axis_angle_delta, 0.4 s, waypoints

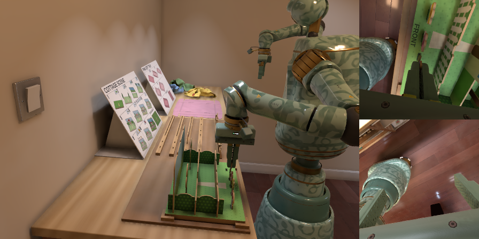R 283 -384 231, -1 0 -100, 0 -100 0, 110. L 259 487 83, 0 0 -100, 96 29 0, 3. Base. Camera 143 1210 461, 35 -88 -32, -92 -39 3

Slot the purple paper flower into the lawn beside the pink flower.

right position: 0.0 0.0 0.0; rotation: -0.01 -1.00 -0.04 0.8
left position: -0.1 0.0 -0.6; rotation: -0.15 -0.51 0.84 0.3; gripper: 0.0
base: 0.0 0.0 0.0
